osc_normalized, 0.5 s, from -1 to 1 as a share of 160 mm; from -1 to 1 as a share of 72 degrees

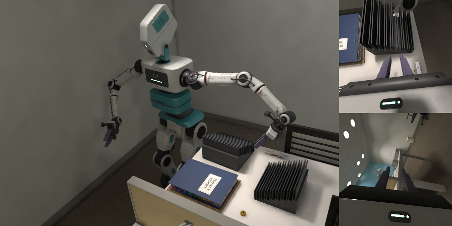R 523 -156 849, 80 60 0, 4 -5 -100, 40. L 42 664 888, 5 -55 -83, -99 -15 4, 31. Base. Camera 1268 1259 1891, -60 -63 -50, -68 73 -11

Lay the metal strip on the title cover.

[0.000, 0.000, 0.000, 0.000, 0.000, 0.000, 0.38, -0.639, 0.394, -0.389, 0.286, 0.215, -0.055, 0.52, 0.000, 0.000, 0.000]
